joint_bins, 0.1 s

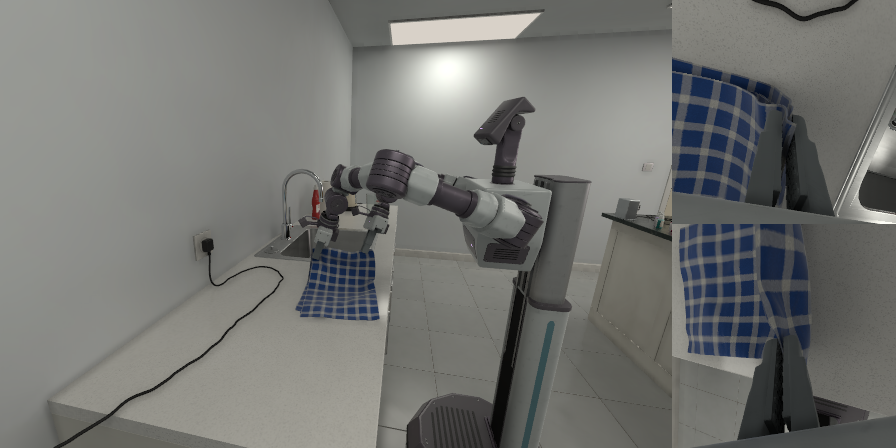R joints 111 11 -93 115 -69 -4 -4, 479 70 1022, 30 32 -90, 37 -91 -20, 3. L joints 114 20 -113 87 -62 7 -13, 641 101 1004, 34 -12 -93, 12 -98 17, 7. Torso joints 691. Camera 367 1038 1387, 20 -94 -26, -98 -21 1

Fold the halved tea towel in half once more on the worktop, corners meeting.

123 135 124 129 128 127 121 0 123 120 128 120 128 129 130 11 128
